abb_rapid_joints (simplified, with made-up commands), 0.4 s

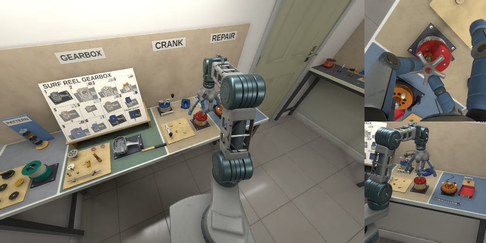R joints 16 -17 15 92 1 73 -14, 605 -48 140, 0 0 -100, 97 23 0, 19, tips 0 -19 157, 96 0 157, 0 19 157, -96 0 156. Torso joints 545. Camera 20 154 668, 68 -8 -72, -11 -99 0
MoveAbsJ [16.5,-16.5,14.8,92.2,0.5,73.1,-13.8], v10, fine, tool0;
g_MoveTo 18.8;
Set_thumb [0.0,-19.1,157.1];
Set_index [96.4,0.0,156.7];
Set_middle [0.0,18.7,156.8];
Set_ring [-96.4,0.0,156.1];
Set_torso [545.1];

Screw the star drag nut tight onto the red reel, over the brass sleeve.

MoveAbsJ [16.6,-16.7,15.2,93.6,0.5,71.3,-13.9], v30, fine, tool0;
g_MoveTo 3.7;
Set_thumb [0.0,-11.5,153.8];
Set_index [97.5,0.0,155.6];
Set_middle [0.0,5.4,150.6];
Set_ring [-96.9,0.0,156.0];
